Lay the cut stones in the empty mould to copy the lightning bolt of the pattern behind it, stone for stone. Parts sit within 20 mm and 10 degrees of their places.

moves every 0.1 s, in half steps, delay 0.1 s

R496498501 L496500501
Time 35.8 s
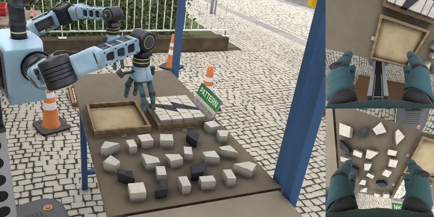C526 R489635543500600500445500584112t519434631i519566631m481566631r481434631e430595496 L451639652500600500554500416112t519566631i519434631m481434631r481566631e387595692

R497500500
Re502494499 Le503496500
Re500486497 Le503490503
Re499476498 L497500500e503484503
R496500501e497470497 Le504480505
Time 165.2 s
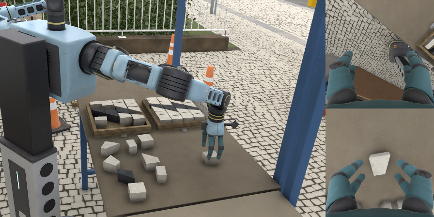C526 R561686549500600500513500401072t519456631i519544631m481544631r481456631e516599497 L376639691500600500580500440112t519566631i519434631m481434631r481566631e312601652

hold
hold
R497500503
hold
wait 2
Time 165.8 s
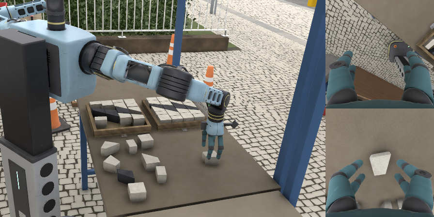C526 R561686550500600500512500401072t519456631i519544631m481544631r481456631e516599497 L376639691500600500580500440112t519566631i519434631m481434631r481566631e312601652

hold
R499516498500502500500t500511500i500488501m500489500r500511500
R499530498
R499528498t500511500i500488500m500489500r500511500
Rt500512500i500488500m500488500r500512500
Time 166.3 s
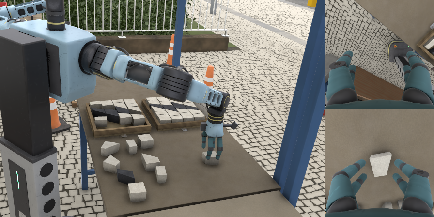C526 R561690550500600500512500401053t519466631i519535632m481535631r481465632e517600498 L376639691500600500580500440112t519566631i519434631m481434631r481566631e312601652

R499504498t500512500i500487500m500488500r500512500
Rt500502499i500495499m500496499r500504499
Rt500507497i500486496m500491497r500509497
Rt500513496i500477493m500484494r500516494
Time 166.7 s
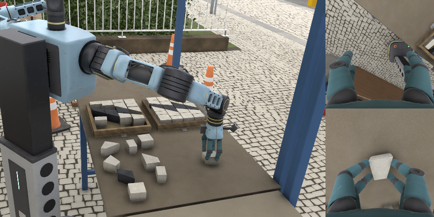C526 R561691550500600500512500401044t519470632i519531632m481526631r481475631e517601498 L376639691500600500580500440112t519566631i519434631m481434631r481566631e312601651

Rt500516496i500477493m500483494r500517494
R499496498m500485495r500515495
R499486498
R496470501
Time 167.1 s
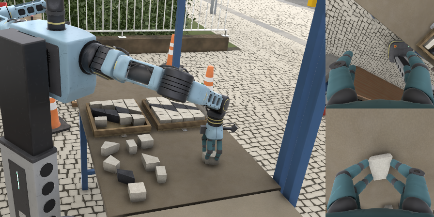C526 R561691550500600500512500401042t519471631i519529631m481523630r481477630e517600498 L376639691500600500580500440112t519566631i519434631m481434631r481566631e312601652

R481444511
R459424526e482486478
R427426550e486490483
R400446570e494500492
